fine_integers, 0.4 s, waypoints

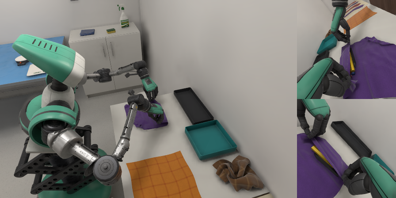R 572 -118 54, 0 0 -100, 96 26 0, 0, tips 15 50 120, 21 55 125, 4 54 125, -12 51 121, -27 53 109. L 587 72 49, 2 -5 -100, -31 95 -6, 0, tips 14 -45 122, 20 -56 126, 4 -54 125, -13 -49 122, -27 -52 109. Base. Camera 399 -846 802, 15 77 -63, 97 -24 -5
57188,-11752,5377,19075,24959,-38,0,1518,5012,11963,2129,5508,12507,394,5365,12451,-1232,5053,12147,-2716,5252,10925,58735,7236,4863,-4941,30861,-901,0,1449,-4493,12171,1962,-5642,12570,428,-5400,12493,-1277,-4924,12154,-2717,-5176,10949,0,0,0

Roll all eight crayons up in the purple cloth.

56986,-11816,5187,19076,24965,-74,0,1831,6390,11255,2010,4113,11898,480,4910,12163,-1232,4953,12147,-2716,5152,10925,58611,7275,4724,-4967,30873,-877,0,1859,-6427,11232,1951,-4042,11927,426,-4756,12138,-1276,-4915,12152,-2705,-5174,10950,3,-2,-1
